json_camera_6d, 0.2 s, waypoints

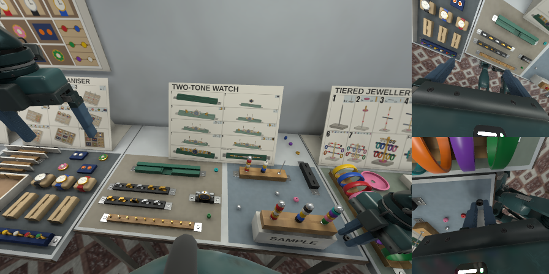R 359 253 403, -25 76 60, 8 64 -77, 15. L -300 -9 328, 0 76 65, 99 -7 9, 110. Base. Camera 493, 0 -77 -64
{"right": {"position": [0.359, 0.253, 0.403], "rotation": [0.964, 0.144, 0.225, 0.083, 0.638, -0.766], "gripper": 0.015}, "left": {"position": [-0.300, -0.009, 0.328], "rotation": [-0.114, -0.643, 0.757, 0.993, -0.070, 0.090], "gripper": 0.110}, "base": [0.000, 0.000, 0.000]}

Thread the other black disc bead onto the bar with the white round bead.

{"right": {"position": [0.354, 0.214, 0.380], "rotation": [0.952, 0.085, 0.295, 0.178, 0.630, -0.756], "gripper": 0.011}, "left": {"position": [-0.300, -0.009, 0.328], "rotation": [-0.114, -0.643, 0.757, 0.993, -0.070, 0.090], "gripper": 0.110}, "base": [0.000, 0.000, 0.000]}
